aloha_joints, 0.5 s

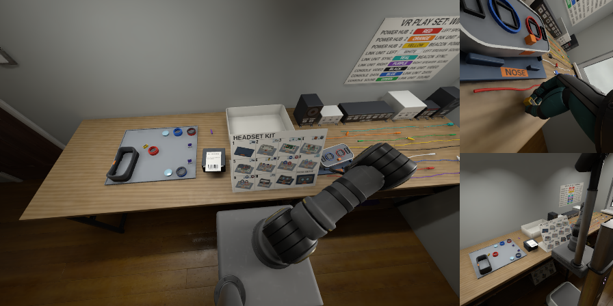R joints 64 54 3 95 38 -12 -50, 304 -476 796, -13 -13 -98, 55 -84 4, 12, tips 13 28 105, 18 52 105, 4 52 105. Torso joints 578. Base. Head -5 55. Camera 11 151 1540, 57 -5 -82, -9 -100 0
[1.116, 0.939, 0.057, 1.661, 0.665, -0.204, -0.867, 0.14, 0.013, 0.028, 0.105, 0.018, 0.052, 0.105, 0.004, 0.052, 0.105, 0.578, 0.000, 0.000, 0.000, -0.089, 0.960]

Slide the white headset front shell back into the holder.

[0.964, 0.773, -0.113, 1.719, 0.771, -0.063, -0.884, 0.71, 0.013, 0.003, 0.105, 0.018, 0.076, 0.105, 0.004, 0.077, 0.105, 0.578, 0.000, 0.000, 0.000, -0.089, 0.960]
